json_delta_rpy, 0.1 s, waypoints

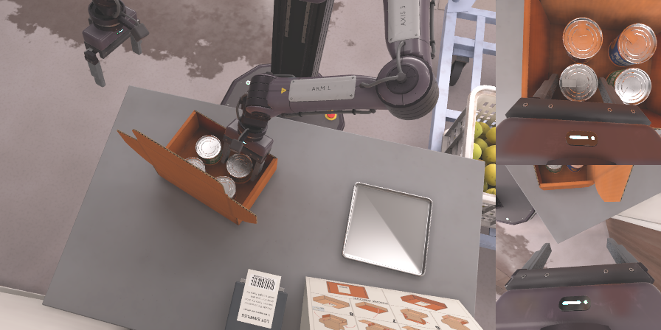R 446 -241 280, 21 -2 -98, 97 -13 21, 110. L 475 57 39, 44 -6 -90, -14 -99 0, 79. Base. Camera 833 269 1119, -32 -17 -93, -42 91 -2

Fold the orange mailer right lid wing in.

{"right": {"position": {"x": 0.1, "y": -0.3, "z": -0.1}, "rotation": {"roll": -0.5, "pitch": -0.2, "yaw": 0.3}}, "left": {"position": {"x": -0.1, "y": 0.9, "z": 19.2}, "rotation": {"roll": -0.2, "pitch": -0.1, "yaw": 0.0}}, "base": {"forward": 0.0, "left": 0.1, "turn_left": 0.1}}
